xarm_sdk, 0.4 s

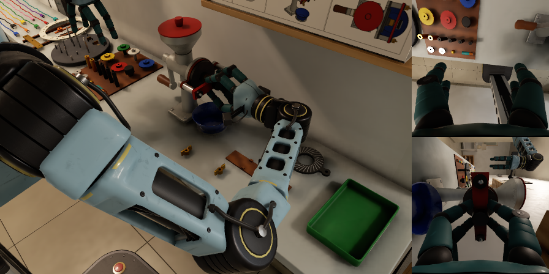R 490 -107 149, 11 99 0, 0 0 100, 19, tips 19 -17 131, 19 18 131, -19 18 131, -19 -17 131. L 417 253 223, 0 0 -100, 0 -100 0, 112, tips 19 66 131, 19 -66 131, -19 -66 131, -19 66 131. Base. Camera -2 -539 595, 52 51 -69, 64 -76 -8
right.set_servo_cartesian([489.6, -107.3, 149.0, 90.1, 0.2, 173.9])
right.set_gripper_position(142)
right.move_thumb(18.7, -17.2, 130.8)
right.move_index(18.6, 17.6, 130.8)
right.move_middle(-18.6, 17.5, 130.5)
right.move_ring(-18.6, -17.4, 130.7)
left.set_servo_cartesian([417.2, 252.7, 222.8, 180.0, 0.1, 0.0])
left.set_gripper_position(850)
left.move_thumb(18.6, 66.1, 131.0)
left.move_index(18.6, -66.1, 131.0)
left.move_middle(-18.6, -66.1, 131.0)
left.move_ring(-18.6, 66.1, 131.0)
base.move(0.0, 0.0, 0.0)

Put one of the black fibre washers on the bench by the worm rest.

right.set_servo_cartesian([490.3, -101.2, 149.4, 90.1, 0.2, 173.9])
right.set_gripper_position(37)
right.move_thumb(18.7, -16.3, 130.3)
right.move_index(18.6, 16.1, 130.3)
right.move_middle(-18.6, 16.0, 130.0)
right.move_ring(-18.6, -16.0, 130.2)
left.set_servo_cartesian([417.1, 252.9, 222.7, 180.0, 0.1, 0.0])
base.move(0.0, 0.1, 0.0)
